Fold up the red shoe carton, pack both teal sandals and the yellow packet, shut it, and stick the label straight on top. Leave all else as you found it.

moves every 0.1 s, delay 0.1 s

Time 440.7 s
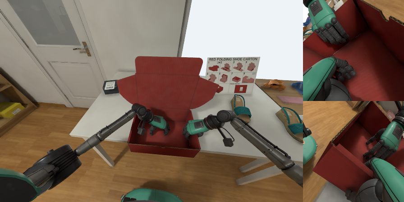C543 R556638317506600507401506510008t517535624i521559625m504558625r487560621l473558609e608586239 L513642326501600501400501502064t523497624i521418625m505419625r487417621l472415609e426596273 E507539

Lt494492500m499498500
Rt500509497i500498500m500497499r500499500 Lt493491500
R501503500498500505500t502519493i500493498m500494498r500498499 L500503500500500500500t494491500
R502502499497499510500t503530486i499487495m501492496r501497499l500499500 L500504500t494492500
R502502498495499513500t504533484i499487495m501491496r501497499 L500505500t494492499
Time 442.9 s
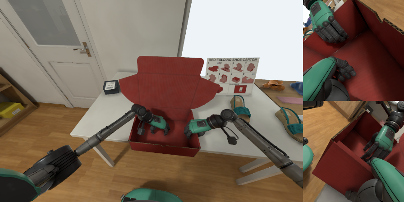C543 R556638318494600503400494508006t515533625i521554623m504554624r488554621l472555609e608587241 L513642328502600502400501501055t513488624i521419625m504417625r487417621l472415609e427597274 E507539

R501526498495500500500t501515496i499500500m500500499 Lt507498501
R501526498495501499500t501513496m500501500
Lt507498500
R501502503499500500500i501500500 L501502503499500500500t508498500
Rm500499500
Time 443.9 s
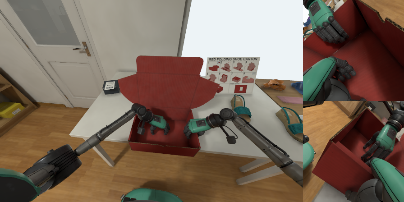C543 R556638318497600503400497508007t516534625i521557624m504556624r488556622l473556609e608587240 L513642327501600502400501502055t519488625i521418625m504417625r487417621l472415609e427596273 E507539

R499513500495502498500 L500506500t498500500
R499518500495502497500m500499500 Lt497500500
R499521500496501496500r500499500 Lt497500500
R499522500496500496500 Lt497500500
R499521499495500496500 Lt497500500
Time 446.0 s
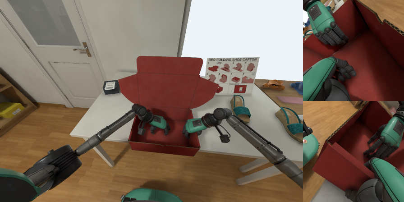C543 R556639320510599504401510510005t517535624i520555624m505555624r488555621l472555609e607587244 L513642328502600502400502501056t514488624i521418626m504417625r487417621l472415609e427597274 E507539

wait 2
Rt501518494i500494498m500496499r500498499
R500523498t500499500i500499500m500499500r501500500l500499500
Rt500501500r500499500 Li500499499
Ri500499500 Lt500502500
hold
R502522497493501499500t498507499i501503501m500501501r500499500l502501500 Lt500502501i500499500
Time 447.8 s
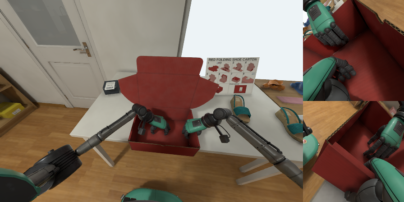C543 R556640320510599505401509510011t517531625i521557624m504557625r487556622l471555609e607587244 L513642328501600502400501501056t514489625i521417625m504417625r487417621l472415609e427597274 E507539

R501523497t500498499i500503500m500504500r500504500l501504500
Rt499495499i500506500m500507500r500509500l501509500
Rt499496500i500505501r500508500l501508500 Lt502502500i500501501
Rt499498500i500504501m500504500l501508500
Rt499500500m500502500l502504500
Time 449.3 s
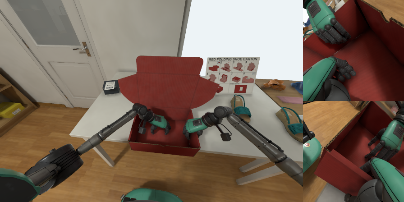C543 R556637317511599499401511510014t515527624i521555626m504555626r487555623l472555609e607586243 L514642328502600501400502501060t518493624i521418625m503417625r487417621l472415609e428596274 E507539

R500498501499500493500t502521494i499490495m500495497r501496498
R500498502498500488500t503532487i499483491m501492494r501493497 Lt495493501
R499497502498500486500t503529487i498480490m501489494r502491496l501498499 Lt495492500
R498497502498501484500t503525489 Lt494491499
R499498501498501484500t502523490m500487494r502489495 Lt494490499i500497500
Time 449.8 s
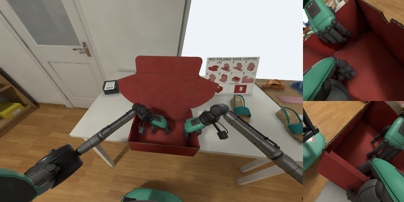C543 R556636317522597498403522509005t516538621i524557626m505558626r487557624l473554609e606585247 L514642328503600501400503501060t517494625i521420625m504419625r487417621l472415609e427596274 E507539

R500499501497502483500i495477489m500486493 Lt494488499
R501501501497502482500 Li501496500
R501501501497502480500 Lt494488499
R502502501497502479500t502520492l501497499 Lt494488500i501496501
R503502502497503479500 Lt494487500m500499501
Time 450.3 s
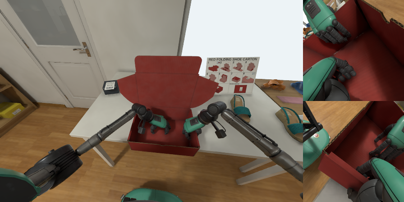C543 R557635317529596498405529507006t516540620i523561627m503561627r487560624l472556610e606584249 L514642328503600501400503501058t515491624i521419625m504418625r487417621l472415609e427597274 E507539

R503503501497503479500t502518494r502485493
R504502501497503479500t502517494i496470487m502480490 Lt496488499i500498500
R505502501498502481500 Li500501500
R506503501498502483500 Li499502499
R506504501499503485500t501517495i497468486m502477489r502483493l501497499 L499514500499500499500m499501500
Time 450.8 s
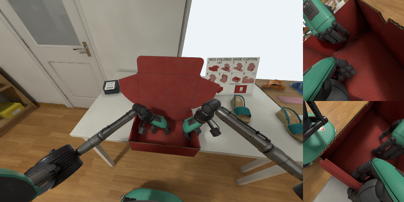C543 R558634317541591496409542506010t516540620i522565628m503565628r486563625l472556610e605584252 L514642328502600501400502501057t514488624i521415626m504417626r487417621l472415609e428597274 E507539

R506504501 Lt497490500
Rt500516495m502476488l501497499 Li500501500m499502500
Lt498491500
Lt499492500m500503500
R505505501t501515496r503482492l501497499
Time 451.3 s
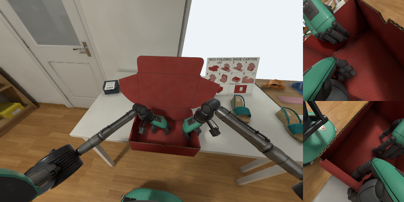C543 R558634317542591496409542507011t515539620i521565628m507566628r486563625l472556610e605584252 L514642328501600501400501501055t513487624i521418625m504416625r487417621l472415609e428596274 E507539

R506508501499502488500
R506511500 Lt499492500m500503500
R506513500498502488500t501514496r502483492 Lt500493500
R507516500498502489500
R507519500t503523491i498472489m497481493r501489496l500497499 Lm500502500
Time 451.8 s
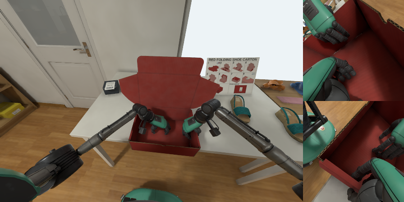C543 R558635318540591496409540507011t515538621i521564628m508564628r486562624l473556610e605584252 L514643328501600501400501501054t513487624i521418625m504418625r487417621l472415609e428597275 E507539

R507520500499502489500 Lt501494500
Rt503518494i497475491m497483494r502491497
Lt502495501
Lt503495501
R507520499497502489500 Lm501500500
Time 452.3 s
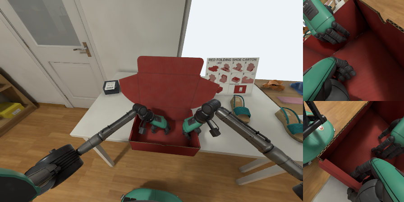C543 R558635318540591497409540508010t516539620i525564628m504564628r487562624l472556609e605584252 L514643329501600501400501501053t513487624i521418625m504419625r487417621l472415609e429597275 E507539

Lt503496501m500499500
R507520500498502492500 Lt504496500m500498500
R507520500499502495500 Lt504497500
R506520500499502497500
R506520500499502499500 Lt505497501
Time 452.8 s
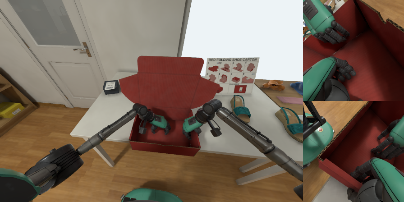C543 R558635318537593497408538508009t516539620i524562628m504563628r487561624l472555609e606584252 L514643329501600502400501501054t513487624i521418625m504418625r487417621l472415609e429596275 E507539

R506520500499502500500 Lt505498501
R506520500499501502500
R505520500499501503500 Lt505499501
R505520500500501503500 Lt505499501
R505520500500501504500t502521492i496479491
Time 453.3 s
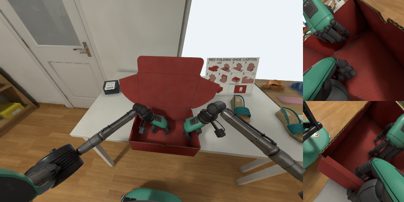C543 R558635318527596498404527509006t516538621i524559627m504559627r488558622l473554609e607585249 L514642329501600502400501501054t514487624i521418625m504418625r487417621l472415609e429596275 E507539

R504519500500501504500t502522491m500488494 Lt506499501
Rt503523490i496480491r500495498
Rt503525489i495480491 Lt506500500
hold
hold
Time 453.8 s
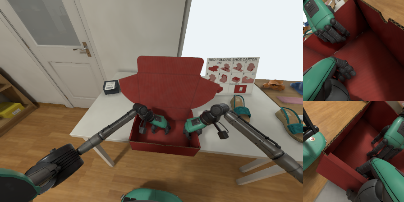C543 R557636318521598498403521509005t515537622i520557626m503557625r487556621l472554609e607585247 L514642329501600502400501501055t515488624i521418625m504418625r487417621l472415609e429596275 E507539

hold
R504517501499501501500t503522490i501482492 Lt506500501
R504518501499501504500t503520492i501483493m502491496
R504518501500502506500t502519493i501484494m501492497r501497499
R504517500500502506500t502518493i501486494m501494498 Li500499500
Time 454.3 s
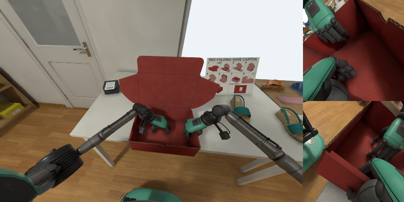C543 R557637318514599499401514509004t516536622i519555625m504555624r488555621l473554609e608585245 L514642329502600502400501501055t515488624i521418625m504418625r487417621l472415609e429596275 E507539

R504516500500501505500t502518493i501487495
R504515500500501504500 Lt506501501
R503514500499501504500t502517494i500489496
R503513500499500504500
R503513500499500503500
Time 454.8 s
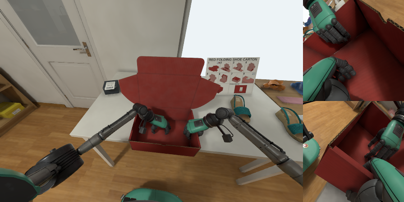C543 R557639318506600500401506509004t516534623i521553625m504554624r488554621l473553609e608586243 L514642329501600501400501501055t515488624i521417625m504418625r487417621l472415609e429596275 E507539

hold
R503513500498501502500
Lt505502501
hold
R503514499t501515495i499492497m500497499
R503516499t500513496i499493497m500498499r499500500
R503517499498501501500t500512497m500498500 Lt505502501
R503518499t500511497i499494498 L498514499
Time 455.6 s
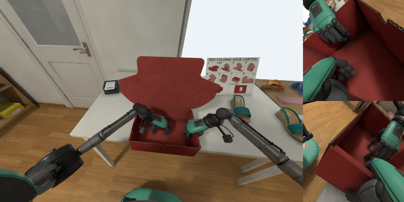C543 R557639318506600501401506509004t516533623i521553625m504553624r488554621l472553609e608586243 L514642329501600502400501501055t515488625i521417625m504418625r487417621l472415609e429596275 E507539

R503520499497501501500t500510497m500499500
R503521499i500495498 Lt505503500
Rr501500500
R503520499t500509497 L498514499
hold
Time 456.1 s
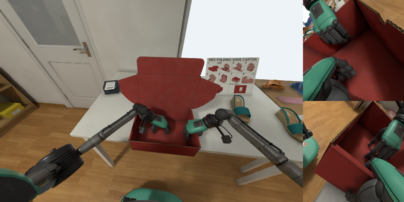C543 R557640319507600503401507510005t517533623i521553624m504554624r488554621l472553609e608586243 L514643329501600502400501501056t515488624i521417625m504418625r487417621l472415609e429596275 E507539

hold
R503511498 L499511499499500499500
R503503498 L500509500
R503495501t500510497i499494498m500497499 L500507502500500499500t506503501
R503489505 L501506506i500501500
R504489515 L501505515
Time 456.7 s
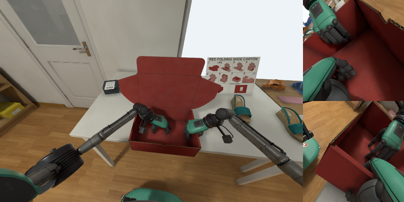C543 R557638317507600500401507509006t516534623i521554625m504555625r488555621l472553609e608586242 L514642328501600502400501501057t518490625i521417625m504418625r487417621l472415609e429596274 E507539

R504493525t500509498i499491497m501495498 L501506524500500500500t500501500
R503497530499501501500 L501506532500500500500t496501500
R502498532 L501507534
R502496532t502512497m500495498 L501506534t493500500
R502496529501501501500 L501506531501501500500t492500500
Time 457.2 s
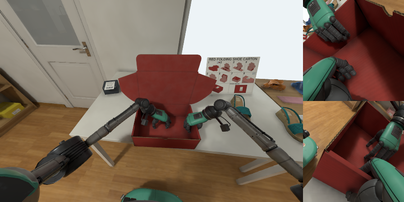C543 R559637330506600498401506510006t515532624i520552625m505554625r488555621l472554609e601585254 L516642341501600501400501502058t523491625i521418625m504418625r487417621l472415609e437592282 E507539

R501496519 L500506521t490499500i499500501
L499506510t492499500
R499497502 Lt492498500
Rt504513496i500493498l500499500
Lt496498499
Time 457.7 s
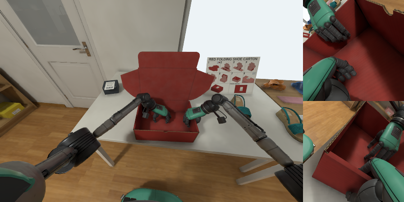C543 R559637336506600498401506511005t515532624i520552625m504554625r488555621l472554609e599585257 L517642348502600502400502503057t513490625i522418626m504418625r487417621l472415609e441590285 E507539

R499499501t502507498i500497499m500498499 L497495501500499501500t497503499i498494500m500495500r500495500l500496500
Rt499500500i500500499m500501500r500501500l500500499 L495474501500497500500t498504499i498493499
R499489501t499499500i500501500l500501500 L492455500500493499500t502504500i499494499
R500470500t499499500i500502500m500502500r500502500l500502500 L486449498500488499500t504502500i501499499l500499500
R501454500t500499500i499503500m500503500r500503500l500503500 L481452497500483499500i501501500
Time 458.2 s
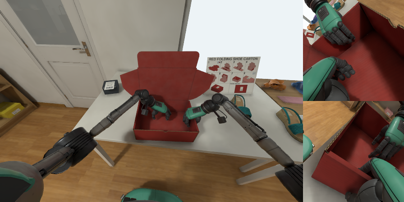C543 R559633336505600499401505511008t515530625i521553625m504555625r488556621l472555609e600583257 L515630348503600502400503496066t512493624i520411625m504413625r487412621l472411609e434589284 E507539

R501449499t500498500i499503500m500503500r500504500 L480454497499481498500
R501449500t501492499i500512500m500511500r500509500l500509500 L480455497499481498500
R501450500t501488500i501516501m500512500r500513500l500514501 L480455498499481498500
R501460501t500491500i501514500m500513500r500512500 L484465498499485499500
R500479500t500497500l500510500 L492482499
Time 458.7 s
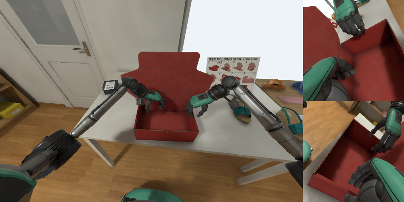C543 R559608336505600499401506511031t515521624i521567626m504567625r488568621l472567610e603577261 L505607347505600503407506464066t514494624i521413625m504413625r487412621l472411609e423587282 E507539

R500495500499500500500t500501500
R500501500t500502500 L501500500500500500500
hold
hold
hold
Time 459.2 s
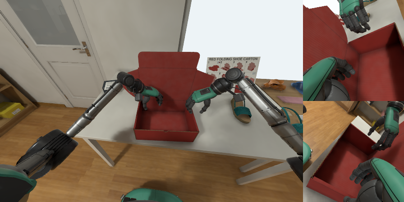C543 R559605336506600499401506511036t515521624i521572625m504572625r488572621l472574609e603576261 L503605346505600503408506461066t514494624i521413625m504413625r487412621l472411609e423587282 E507539

hold
R500500499
R501500499 L499501500
hold
L499500499
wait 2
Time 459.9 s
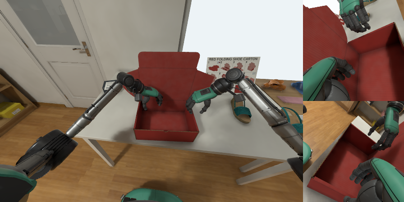C543 R560605336505600498401506511036t515521624i521572625m504572625r488572621l472574609e604576261 L503605346505600503408506461066t514494624i521413625m504413625r487412621l472411609e423587282 E507539

R518500499500501501500t500497500i500503500m500503500r500503500l500503500 L478499494
R536500499500501502500t500492500i500508500m500508500r500509500l500508500 L456498487
R547500499500501502500t500487500i500513500m500513500r500514500l500514500 L443498484
R546500499501501502500t500483500i500516500m500516500r500516501l500516498e514490491 L443498483
R546500500501502502500t500482500i500517500m500517500r500515500l500515496 L442498484
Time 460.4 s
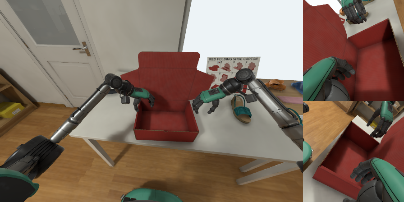C543 R573605336503600499401503513056t515512625i521582625m504583625r488584621l472587610e608574257 L487604342506600503408506461066t514494624i521413625m504413625r487412621l472411609e407586272 E507539

R547500501500502502500t500484500i500512500m500515500r500513500l500511495 L442498484500500499500
R546500500500501502500i500509500r500510500 L443498484
R543500500500501502500i500505500 L443498483
R528500500 L443498483
L443498483e476483464
